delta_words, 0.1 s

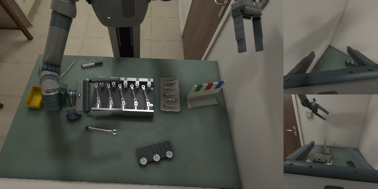R -92 633 315, 99 7 12, 11 12 -99, 128. L 410 487 436, 16 50 -85, -82 -42 -40, 128. Base. Camera 1711, 1 89 45, 100 -1 0

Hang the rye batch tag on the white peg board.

R left 5 up 1 away 2 tipaway 0 L left 5 up 3 away 2 tipaway 0 B478473469
